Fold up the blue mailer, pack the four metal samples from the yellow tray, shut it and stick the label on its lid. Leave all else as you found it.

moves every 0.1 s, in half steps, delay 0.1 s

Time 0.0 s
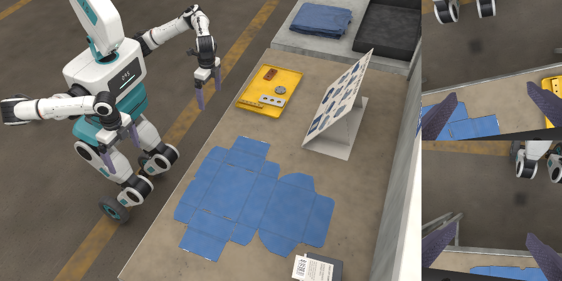C547 R406754469500600500551500586128e331692472 L483759552500600500551500586127e471703625

hold
R500496500 L500496500
R500486500e500486500 L500486500e500486500
R500474500e500472500 L500474500e500472500
R500464500e500462500 L500464500e500462500
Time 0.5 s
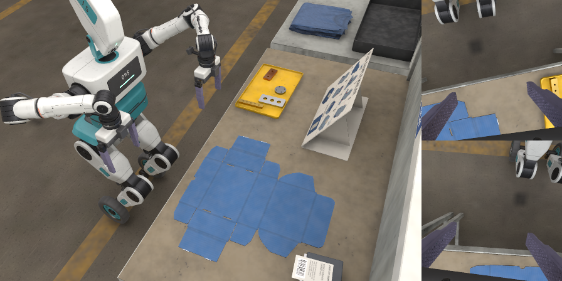C547 R406749469500600500551500586128e331689472 L483755552500600500551500586127e471700625

R500454500e500458502 L500454500e500458498
R500448500e500456502 L500448500e498456499
R500454502e500458502 L500454500e500458498
R500460500e500460500 L500460500e500460500
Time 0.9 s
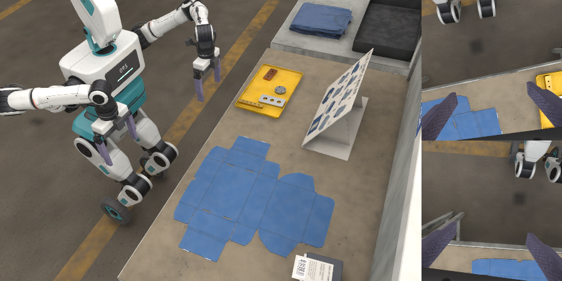C547 R406739469500600500551500586128e331679473 L483744552500600500551500586127e470691625

R500460500e500460500 L500462500e500460500
R500460500e500460500 L500460500e500460500
R500460500e500460500 L500460500e500460500
R500460500e500460500 L500460500e500460500
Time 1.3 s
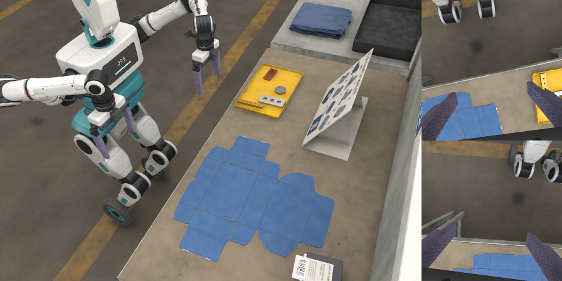C547 R406731469500600500551500586128e331670473 L483736552500600500551500586127e470682625

R500462500e500460500 L500462500e500460500
R500464500e500462498 L500464500e500462500
R500462500e500462500 L500462500e500462500
R500462500e500462500 L500462500e500462500
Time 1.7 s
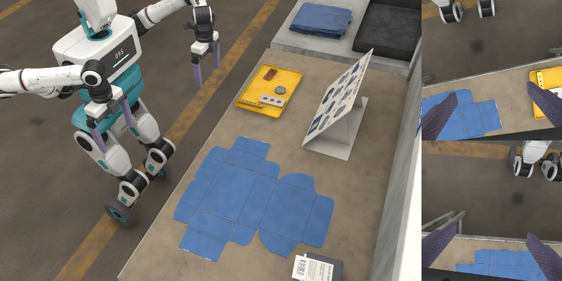C547 R406721469500600500551500586128e331662473 L483727552500600500551500586127e470673625

R500462500e500462500 L500462500e500462500
R500468500e500464498 L500466500e502464501
R500478500e499468496 L500478500e503468503
R500490500 L500490500
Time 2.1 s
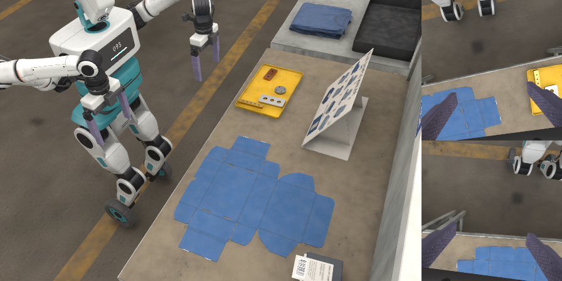C547 R406715469500600500551500586128e331654472 L483720552500600500551500586127e471665625

L500498500
hold
hold
R500498500
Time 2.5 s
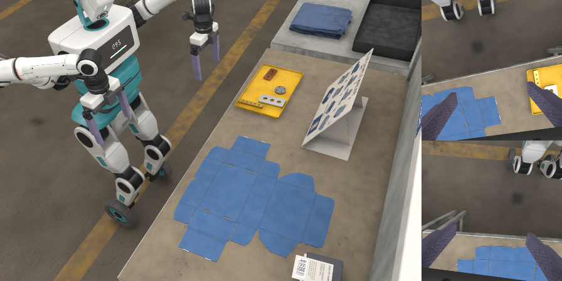C547 R406715469500600500551500586128e331653472 L483720552500600500551500586127e471665625

hold
B501500494
B501500483
B502500470
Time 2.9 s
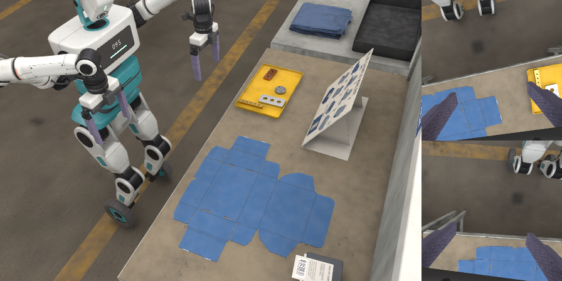C547 R402715468500600500554500584128e328653473 L482720548500600500553500584127e472665623

R498500499 L498500499 B504500458
R498500499 B505500447
L499500496 B505500438
R498500499 B506499432
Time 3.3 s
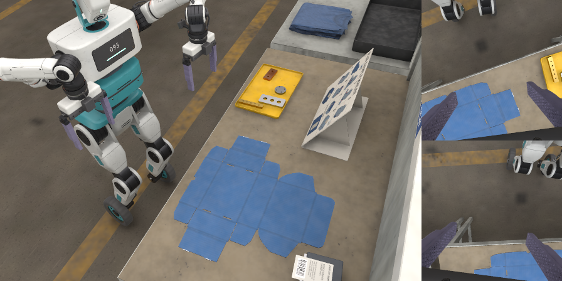C547 R385715462500600500565500576128e312654479 L476721530500600500565500576127e477665604

B506499428
B506500426
B506500427
B506500430
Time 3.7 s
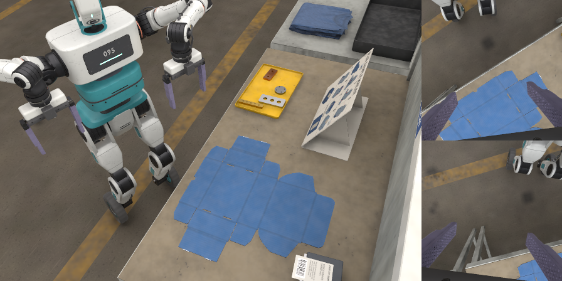C547 R358715459500600500580500559128e290654491 L462720504500600500580500559127e479665576

B506499435
B505499442
B504500452
L502500501 B503500463
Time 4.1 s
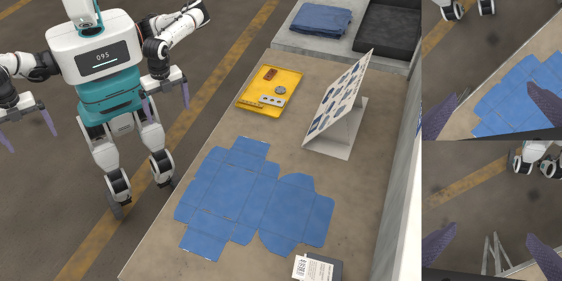C547 R336715460500600500590500544128e275654504 L446720486500600500590500544127e476665554

R502498501 B502500475
B501500488
R504500499 L502500501 B504500502
B513500517
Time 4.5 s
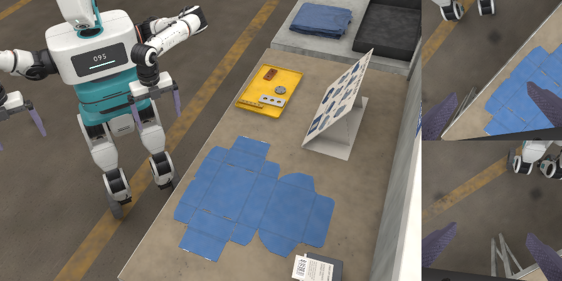C547 R331715461500600500592500540128e272654507 L443720482500600500592500540127e476665549

B525501532
B536502545
R505502497 B545502556
L502502501 B551503564
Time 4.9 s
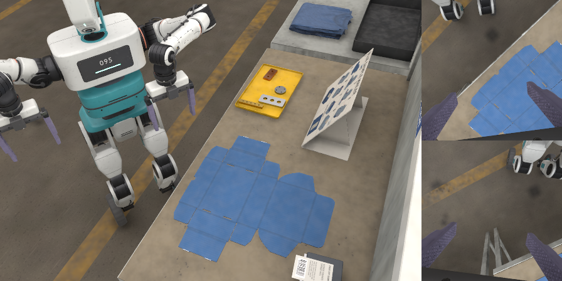C547 R355715444500600500586500552128e290653482 L462720480500600500586500552127e486665550

L502500501 B555503569
B557504571
B556504570
B552503565
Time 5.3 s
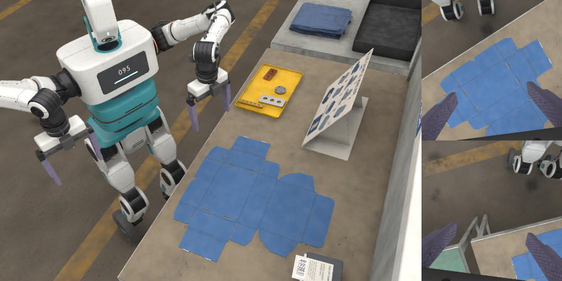C547 R403715421500600500571500571128e327653447 L499720482500600500571500571127e503665555

B545502558
B537502548
B528501535
B516501521
